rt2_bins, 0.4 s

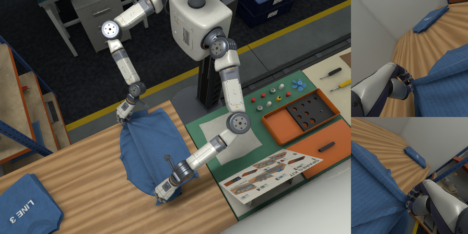R 582 64 894, 15 1 -99, 98 12 15, 0, tips 16 47 121, 20 62 126, 3 59 126, -13 53 122, -28 55 109. L 643 510 894, 15 0 -99, -99 -3 -15, 0, tips 17 -46 121, 23 -59 125, 4 -56 124, -12 -53 122, -28 -55 109. Base. Camera 655 737 2201, -22 -36 -91, -81 58 -4

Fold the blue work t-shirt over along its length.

0 154 125 104 129 130 120 255 128 128 128 128 128 128 128 128 128 128 128 128 128 128 128 155 125 104 128 131 133 255 128 128 128 128 128 128 128 128 128 128 128 128 128 128 128 128 128 128
